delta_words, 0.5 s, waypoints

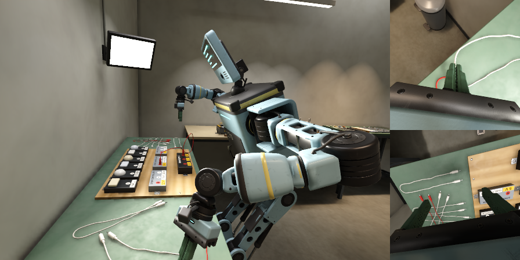R -103 224 1430, 0 100 0, 14 0 -99, 110. L -9 419 389, -30 91 -29, -70 -1 71, 1. Base. Camera 443, 1 21 98, 100 -5 0

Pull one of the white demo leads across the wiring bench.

R right 0 tipaway 0 L right 4 down 5 near 2 tipaway 0 close 1 B499500500
